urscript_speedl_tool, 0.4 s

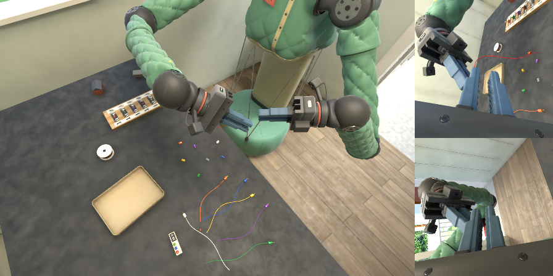R 113 481 328, 89 42 -17, -45 84 -30, 7. L 165 485 364, -97 23 13, 25 95 17, 14. Camera 742, 2 86 51, 100 -3 0

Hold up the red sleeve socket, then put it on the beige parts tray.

speedl(in_tool([0.089, 0.110, -0.184, -0.38, -0.01, -0.34]), a=5) # right
rq_move(255) # right
speedl(in_tool([-0.018, 0.004, -0.097, 0.07, -0.24, -0.41]), a=5) # left
rq_move(223) # left
